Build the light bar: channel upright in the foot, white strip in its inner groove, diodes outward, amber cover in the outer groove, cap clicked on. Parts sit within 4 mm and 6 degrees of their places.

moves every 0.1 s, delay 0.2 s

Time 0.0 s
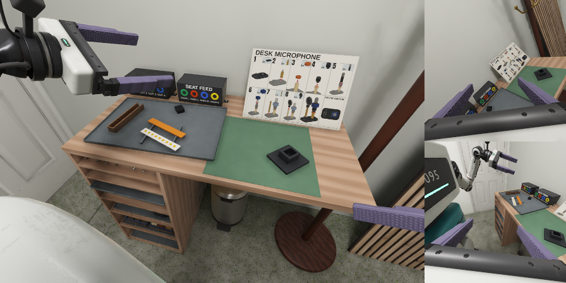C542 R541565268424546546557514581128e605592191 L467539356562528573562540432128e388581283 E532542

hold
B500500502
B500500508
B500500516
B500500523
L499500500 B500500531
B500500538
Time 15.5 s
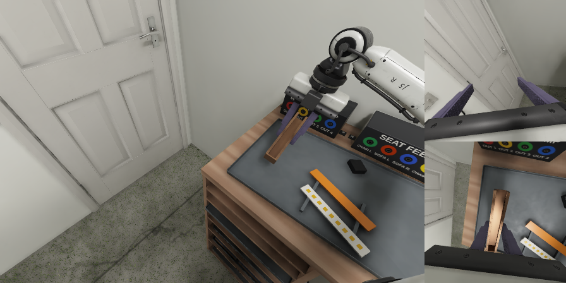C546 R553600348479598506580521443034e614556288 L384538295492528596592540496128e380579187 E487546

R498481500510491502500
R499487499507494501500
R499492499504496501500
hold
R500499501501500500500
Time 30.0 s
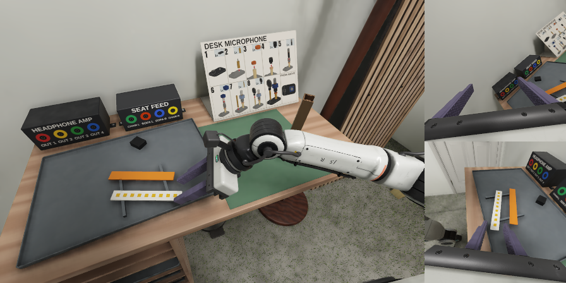C546 R477616311430572500500500600046e596575292 L384538295492528596592540496128e380579187 E487546

R498506500
R498505500
R498505500500500499500
hold
hold
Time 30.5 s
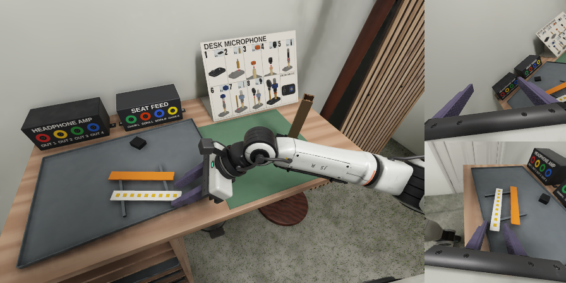C546 R475619311430572500500500600046e595576292 L384538295492528596592540496128e380579187 E487546

R498503500501500500460
R498501500501500500460
R498500500500500500460
R498500500500501500460
R500500500501501500490
R501500500501500500490
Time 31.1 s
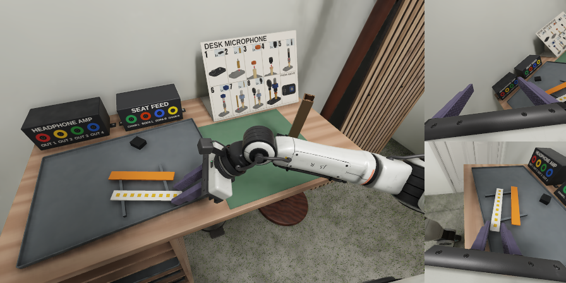C546 R475619311431572499500501600027e595577292 L384538295492528596592540496128e380579187 E487546

R501500500500500500490
hold
hold
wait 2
R500497500
R501492501
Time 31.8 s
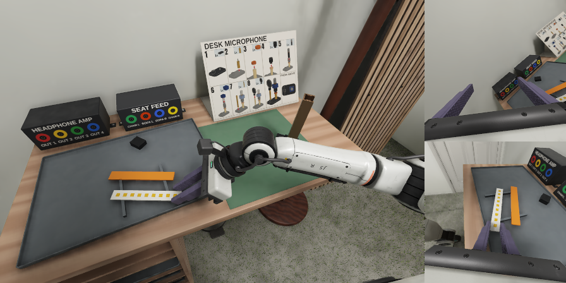C546 R475619311431572500500500600027e595577292 L384538295492528596592540496128e380579187 E487546

R502486502498502500500
R505481502495504501500
R508477504493507502500
R512476506490510503500
R514477507488511503500
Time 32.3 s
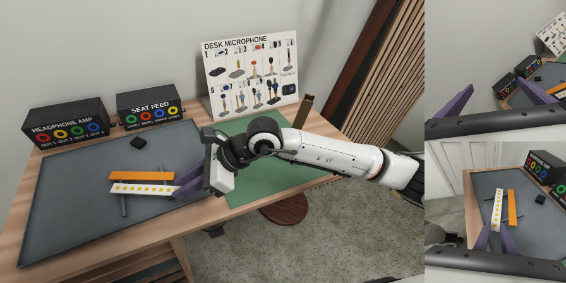C546 R477611312430571500507507600027e597573293 L384538295492528596592540496128e380579187 E487546

R515478508488512503500
R515477508488513503500
R515477508488512503500
R515478508487512503500
R515478509487513503500e514487495
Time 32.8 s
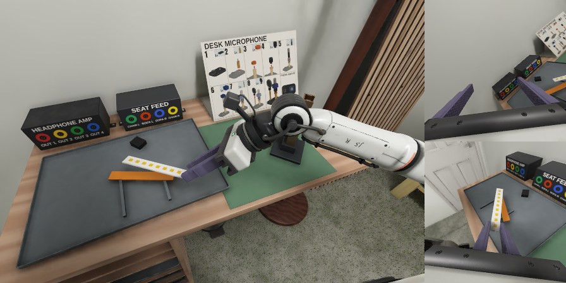C546 R486598316426567501528530591027e605568290 L384538295492528596592540496128e380579187 E487546

R515477508488513503500
R515477508488512503500
R515478508488512504500
R515478508487512503500
R515478508487512503500
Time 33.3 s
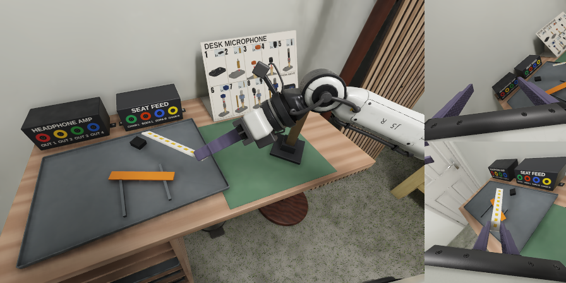C546 R494585321423563504546553571027e612562287 L384538295492528596592540496128e380579187 E487546

R515478509488513503500
R515478509488513503500
R515478509488512503500
R515478509488512503500
R516478508488512503500
